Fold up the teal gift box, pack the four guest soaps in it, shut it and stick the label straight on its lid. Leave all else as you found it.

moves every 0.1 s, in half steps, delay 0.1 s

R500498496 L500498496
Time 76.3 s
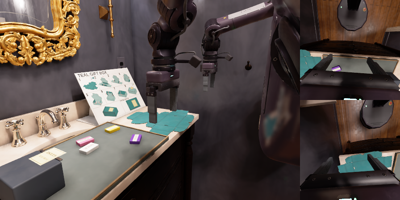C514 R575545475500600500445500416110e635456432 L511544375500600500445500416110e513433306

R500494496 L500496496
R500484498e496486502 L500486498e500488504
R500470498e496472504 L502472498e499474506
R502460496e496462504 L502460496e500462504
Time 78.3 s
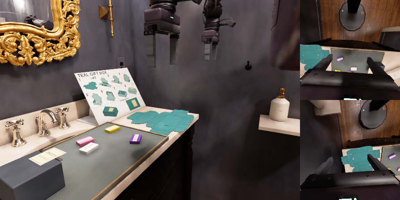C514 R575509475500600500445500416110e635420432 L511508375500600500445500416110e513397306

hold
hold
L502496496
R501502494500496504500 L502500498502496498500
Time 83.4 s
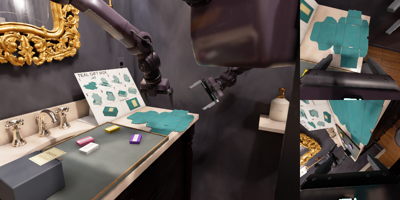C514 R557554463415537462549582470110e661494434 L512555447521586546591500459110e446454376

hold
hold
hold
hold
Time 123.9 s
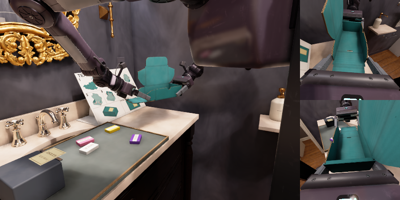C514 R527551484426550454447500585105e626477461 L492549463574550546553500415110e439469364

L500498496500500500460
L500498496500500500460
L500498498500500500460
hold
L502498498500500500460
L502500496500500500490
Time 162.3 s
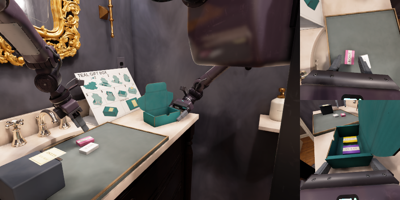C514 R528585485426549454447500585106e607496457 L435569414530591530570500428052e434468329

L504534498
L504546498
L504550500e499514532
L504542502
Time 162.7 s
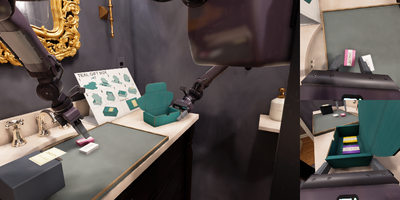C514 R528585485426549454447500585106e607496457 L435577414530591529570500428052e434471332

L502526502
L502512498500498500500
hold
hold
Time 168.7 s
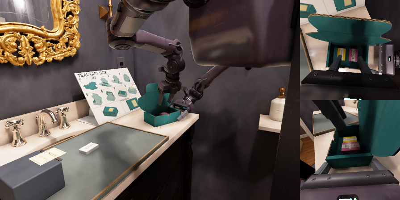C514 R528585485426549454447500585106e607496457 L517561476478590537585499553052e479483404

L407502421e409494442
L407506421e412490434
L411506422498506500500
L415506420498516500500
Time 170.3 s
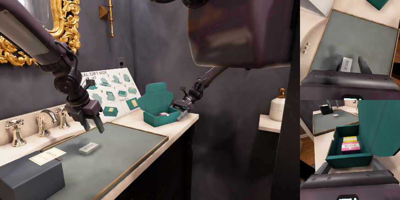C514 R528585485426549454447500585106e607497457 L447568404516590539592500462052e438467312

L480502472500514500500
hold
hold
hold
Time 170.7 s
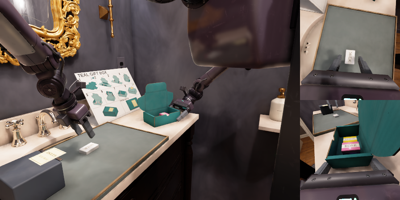C514 R528585485426549454447500585106e607497457 L443569399520590538588500453052e440466308

hold
hold
L506498503
hold
hold
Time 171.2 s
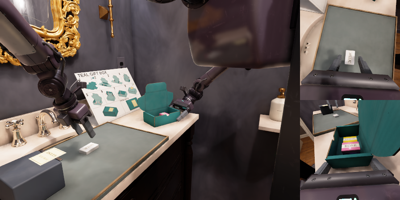C514 R528585485426549454447500585106e607497457 L443568399520590538588500453052e439466309

hold
L504516498
L504534500500502500500
L504548500
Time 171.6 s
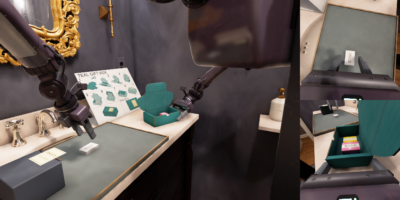C514 R528585485426549454447500585106e607497457 L444571399520590538588500453052e439467310

L504552500
L504542500500500502500
L504526498
L502512498
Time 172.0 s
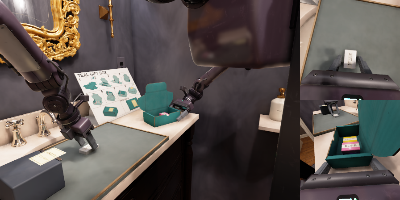C514 R528585485426549454447500585106e607497457 L444581400520591537588500452052e438470315

hold
hold
L502498498500500500484
Le497498508
hold
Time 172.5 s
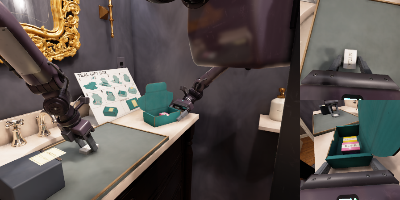C514 R528585485426549454447500585106e607497457 L444582400520591537588500452052e437470316

hold
L504498498
hold
L502492498
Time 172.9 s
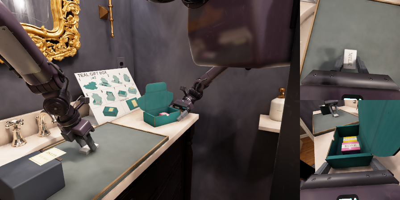C514 R528585485426549454447500585106e607497457 L444582400520591537588500452039e437470316

L502462500
L508432505500498500500
L530426529500486500500
L553438555500472500500
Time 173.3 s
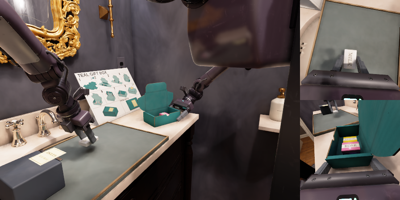C514 R528585485426549454447500585106e607497457 L445573401519591538589500454039e438468313

L569460577500462500500
L577482585500458500500e481516583
L579490585500456500500e483520603
L579490585500456500500e488522615
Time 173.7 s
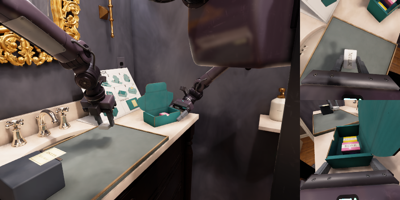C514 R528585485426549454447500585106e607497457 L461565420506591542599500486039e435470327

L579490583500456500500e498524630
L579490585500456500500
L579488585500456500500
L579490583500456500500
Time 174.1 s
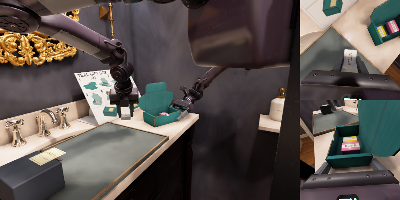C514 R528585485426549454447500585106e607497457 L478564440492591541598500519039e437476356

L581490584502458500500
L583490582502462500500
L583492582500472500500
L581494582500480500500
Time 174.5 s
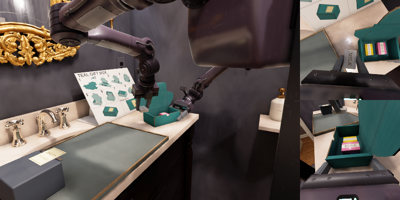C514 R528585485426549454447500585106e607497457 L493562456482591538590500543039e448480379

L579506579500484500500
L570526573500488500500
L542564546502494500500e571524538
L510592519502498500500
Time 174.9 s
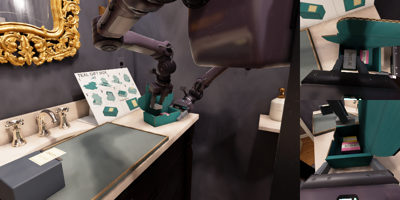C514 R528585485426549454447500585106e608497457 L509566474477591535585501553039e470484398

L496576504
L494542497
L496516496
hold
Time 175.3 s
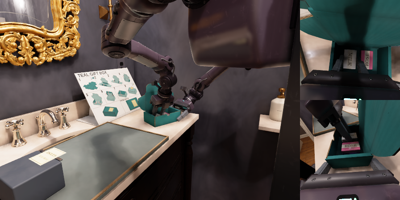C514 R528585486426549454447500585106e608496457 L509580475477591535585501553039e476489400

hold
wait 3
L496498496
L495498493
hold
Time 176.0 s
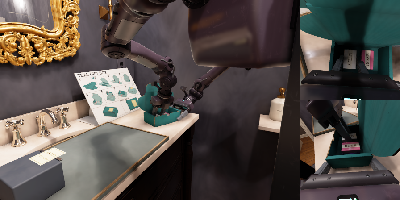C514 R528585486426549454447500585106e608496457 L509581475477591536585500553039e475489399

hold
hold
R499498494500500500504 L500498496500500500513
hold
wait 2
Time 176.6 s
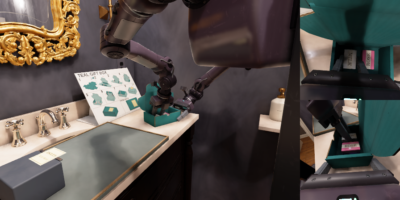C514 R528585485426549454447500585106e608496457 L509581474477591536585501553039e475489399

L498498498
hold
R506492501 L500480496
R519484508 L503446492
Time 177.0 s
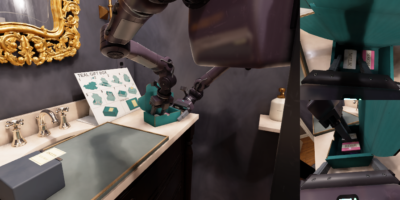C514 R528585485426549454447500585110e608497457 L509581475477591536585501553052e475489399

R533474517 L497418486498510500500
R542468522 L490402481494530501500
R536460523504500496500 L474412476488554503500
R518454526507500489500 L459436470480578504500
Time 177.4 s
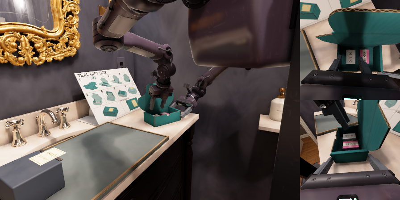C514 R535581489426549454447500585110e612493458 L508565473481591536590502544052e468482398

R501450528509500485500 L449456467477594506500
R492448527512500483500 L445462467478600504500
R486452525512500479500 L444466477476598504500
R476460524514500477500 L446468497475598506500
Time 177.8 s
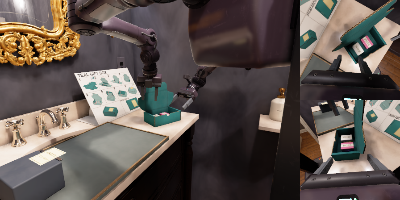C514 R536571496432559458447499585110e615482462 L498554466499596528597507479052e455471389

R470472519512500479500 L456488522479590506500
R471486511510500483500 L468516545482576502500e574474569
R479494506507500489500 L482534549488554503500e588486568
R492498501 L497534532496526502500
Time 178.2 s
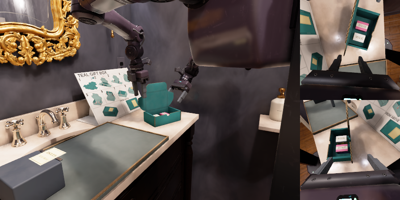C514 R529564501443573464447500585110e607473464 L487553472509599507559500419052e466462399

L505528509
L504514496
hold
R499496494
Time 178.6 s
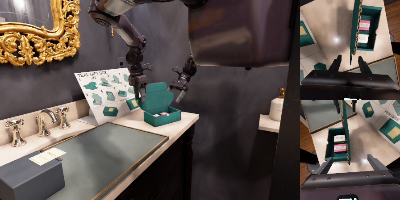C514 R529565501443574464447500585110e607473464 L488558476509599505553500415052e469464401

hold
L500500496
hold
R498500496
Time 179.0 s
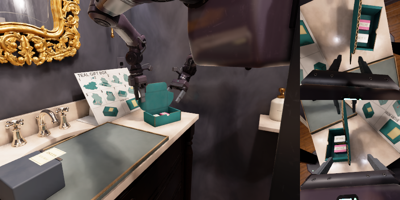C514 R529564501443574464447500585110e607473464 L488558475509599505554500416052e469464401

R499498494
hold
hold
hold
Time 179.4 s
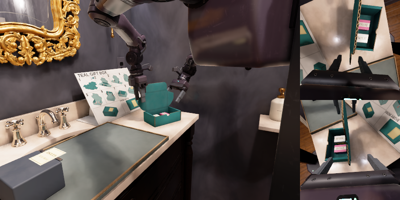C514 R529565501443574464447500585110e607473464 L488558475509599505554500416052e469464401

R500498496500500500460 L500498496500502500460
R500498496500498500460 L500498496500502500460
R500498496500500500460 L498498496500500500460
L499500494
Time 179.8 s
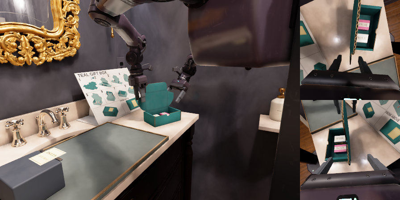C514 R529565501443574464446500584103e606473464 L488558475509599505553500415052e469464401

R501498494502500500460 L501500494500500500460
R500498496502500500460 L501498494502500500464
R500498496500500500460
R500498496500500500460 L498498496
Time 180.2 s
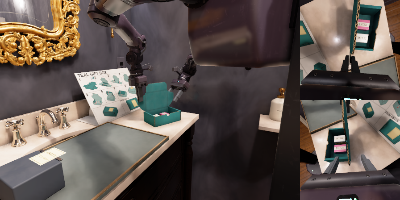C514 R529565501443574465447500585067e607473464 L488558475509599506553500415002e468464401

R498498496500500500460
R500498496500500500460
R501498494500500500462
hold
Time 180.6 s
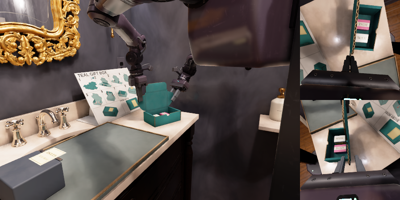C514 R529565501443574464447500585030e607473464 L488558475509599506553500415002e469464401

hold
hold
hold
hold
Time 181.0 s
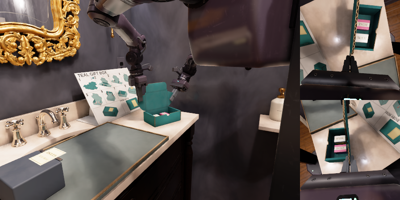C514 R529565501443574464447500585002e607473464 L488558475509599506553500415002e469464401

R503498494500508498500 L503498494500492500500
R505498492500524498500 L507498491500476500500
R507500487500542500500e577520493 L511498489500458500500
R508500483500560500500 L513498485500440500500
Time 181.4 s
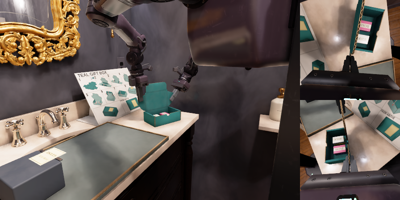C514 R529565501439575472458500591002e612473464 L488558475508599507563500423002e468465401

R506500480502570502500 L515500485502428500500
R502500480504576504500 L517500485506424503500
R498500480505576509500 L517500485508424503500
R496502478507576511500 L517502487512422501500
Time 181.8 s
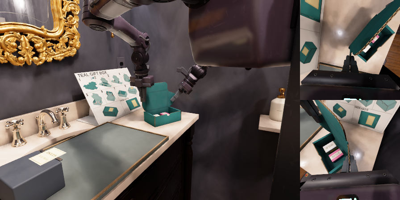C514 R530565497433573514518497598002e638480457 L493558472500599513596503473002e463469397

R494502479509576513500 L519504488516422501500
R492502481511574515500 L519504490518424502500
R491504483512570519500 L519506492522430500500
R493506483514564523500e460554496 L519508492526436502500
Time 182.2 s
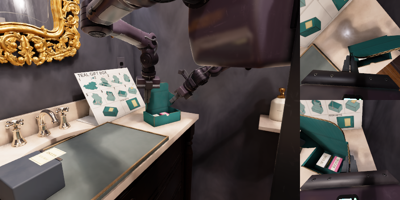C514 R529565494443565551563495577002e641486454 L497559471490597522597505523002e463473396

R495508484518552526500e448550499 L517510491530446505500
R497510486522536526500e438546502 L515512489534462507500
R499512488528522527500e432546500 L511514485535478511500
R503514490534508523500 L507516485536492519500
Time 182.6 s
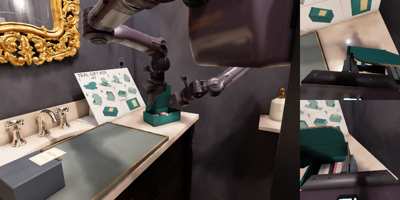C514 R529567491454542578587502549002e627499453 L501562469473587541582498557002e463479395

R505514490536498519500 L505516484532502521500
R505508494523496510500 L503510488521504514500
hold
hold
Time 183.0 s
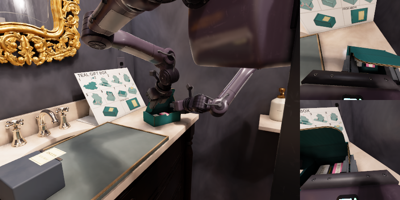C514 R530569489450524583586502551002e620505451 L502565467466576555583498555002e464482395

L498498500500498500538
R500500500502500500500
L498498498500500500500
hold
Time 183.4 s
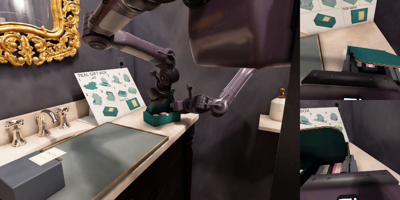C514 R530569490451524584586502550002e620505451 L502565467465576554583498556009e464482395

L500498498
hold
hold
L507482487
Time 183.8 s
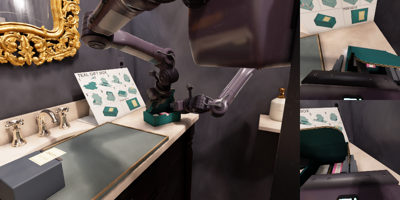C514 R530569490451524584586502550002e620505451 L502565467466577554583498555040e463482394

L519456470500502500500e498488502
L528440458498524500500
L532436453496554500500
L532440455494574497500
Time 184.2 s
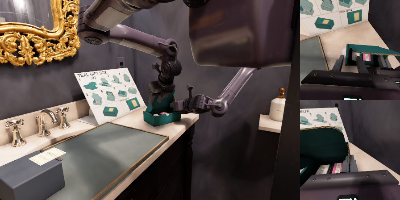C514 R530569490451524584586502550002e620505451 L506555461473577558590499544040e461478393

L531444465492584495500
L527452494492588495500
L521458534494588495500
L514466564496586496500
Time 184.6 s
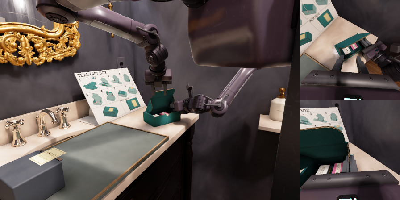C514 R529569490451524584586502550002e620505451 L512544456512581558599497484040e445465377

L509468577496588496500
L505476579494586497500e541470560
L503486575494580497500e569474584
L507504559496560496500e569486579
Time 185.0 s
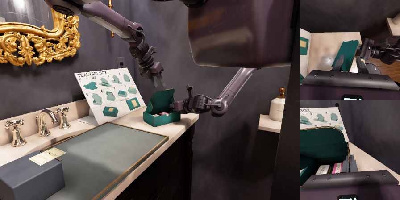C514 R529569490451524584586501551002e620505451 L513539473545582535569493428040e448459382

L509530537498528498500e551508555
L511544509500506500500e526522526
L514538483
L512528475
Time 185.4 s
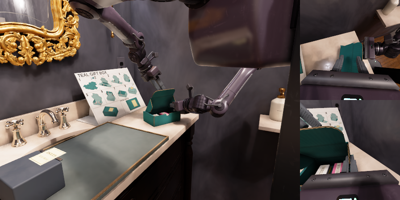C514 R530569490450524583586502551002e620505451 L516546479552582524553491416040e458460393

L510530477
L508534481500500500500
L508534479
L506534482
